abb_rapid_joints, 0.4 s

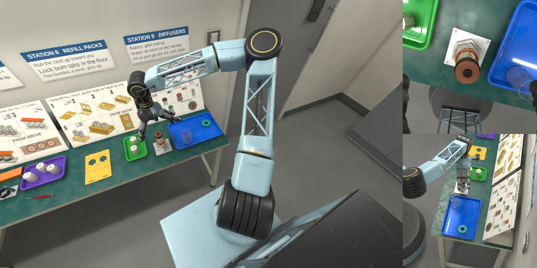R joints 46 62 85 118 112 -76 -32, 608 97 173, 0 -5 -100, 17 -98 4, 152, tips 0 -92 176, 30 123 158, 0 91 178, -30 124 157. Torso joints 500. Camera 6 167 844, 54 -30 -79, -49 -87 0
MoveAbsJ [45.6,62.4,84.7,118.0,111.8,-75.6,-31.8], vmax, fine, tool0;
g_MoveTo 152.3;
Set_thumb [0.0,-92.2,176.2];
Set_index [30.3,123.3,158.3];
Set_middle [0.0,90.8,178.0];
Set_ring [-30.3,124.5,157.3];
Set_torso [499.7];

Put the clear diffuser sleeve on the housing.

MoveAbsJ [47.9,62.6,85.8,118.8,111.7,-76.2,-33.3], vmax, fine, tool0;
g_MoveTo 133.9;
Set_thumb [0.0,-78.7,176.3];
Set_index [30.3,125.1,156.7];
Set_middle [0.0,75.4,178.5];
Set_ring [-30.3,124.1,157.3];
Set_torso [500.7];
